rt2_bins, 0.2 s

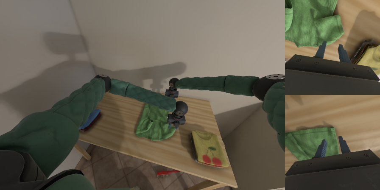R 871 -62 877, -1 0 -100, -1 -100 0, 40. L 587 -97 893, 0 1 -100, 12 -99 -1, 39. Base. Camera 149 20 1554, 73 19 -66, 25 -97 0

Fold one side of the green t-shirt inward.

0 128 128 128 128 128 128 163 130 139 128 128 128 121 164 128 128 128
